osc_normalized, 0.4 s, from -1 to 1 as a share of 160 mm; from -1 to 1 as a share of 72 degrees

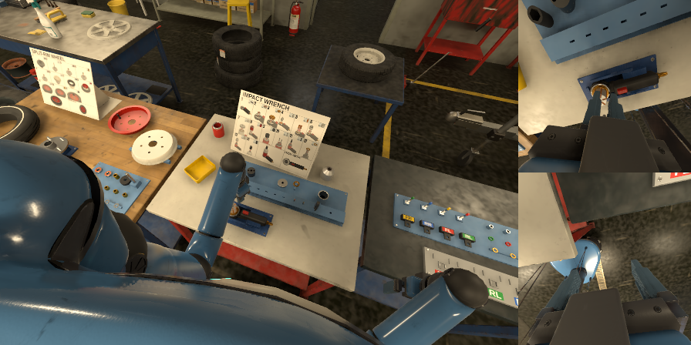R 291 -366 986, 0 0 -100, 0 -100 0, 94. L 431 239 970, 1 0 -100, -49 -87 0, 17. Base. Camera 90 36 1733, 52 18 -83, 34 -94 1

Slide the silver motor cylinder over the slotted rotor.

[0.000, 0.000, 0.000, 0.000, 0.000, 0.000, -1.00, 0.234, -0.438, 0.046, -0.017, -0.038, 0.066, -0.31, 0.000, 0.000, 0.000]
